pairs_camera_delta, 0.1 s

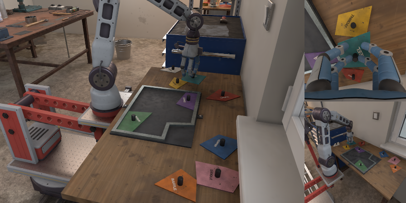R 184 -142 1192, 0 86 51, 54 -43 73, 29, tips 18 -23 147, 18 22 147, -18 14 145, -18 -14 145. Base. Camera 1352, 0 -86 -50

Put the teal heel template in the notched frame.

position x=-20 y=+9 z=-16 rotation rx=+0.0 ry=+15.8 rz=+9.5 grip=+1 thumb thumb_x=+0 thumb_y=+0 thumb_z=+0 index index_x=+0 index_y=+0 index_z=+0 middle middle_x=+0 middle_y=-7 middle_z=-3 ring ring_x=+0 ring_y=+7 ring_z=-3 | base forward=+0 left=+0 turn_left=+0.0
